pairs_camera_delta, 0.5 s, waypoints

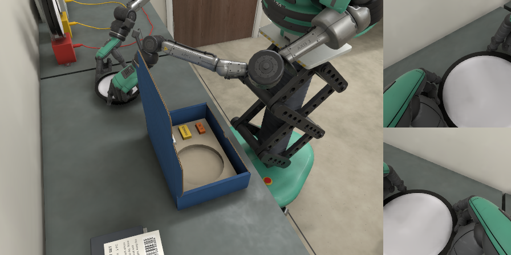R -282 -182 1086, 19 90 39, -88 33 -34, 77, tips 11 -16 121, 12 109 122, 7 43 75, -10 40 66, -22 39 59. L -222 -103 1012, -8 60 80, 87 -35 35, 74, tips 11 14 122, 12 -107 122, 6 -44 74, -10 -40 66, -21 -39 60. Base. Camera 687, 1 -70 -72

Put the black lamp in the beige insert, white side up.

R: position x=+3 y=+4 z=-3 rotation rx=-0.1 ry=-0.6 rz=-0.6 grip=-15 thumb thumb_x=+12 thumb_y=+9 thumb_z=+3 index index_x=+7 index_y=-9 index_z=+4 middle middle_x=+0 middle_y=+0 middle_z=+0 ring ring_x=+0 ring_y=+0 ring_z=-1 little little_x=+0 little_y=+0 little_z=+0 | L: position x=-1 y=-4 z=+4 rotation rx=+0.2 ry=+0.4 rz=+0.4 grip=-15 thumb thumb_x=+11 thumb_y=-4 thumb_z=+2 index index_x=+8 index_y=+5 index_z=+3 middle middle_x=+0 middle_y=+0 middle_z=+0 ring ring_x=+0 ring_y=+0 ring_z=+0 little little_x=+0 little_y=+0 little_z=+0 | base forward=+0 left=+0 turn_left=+0.0
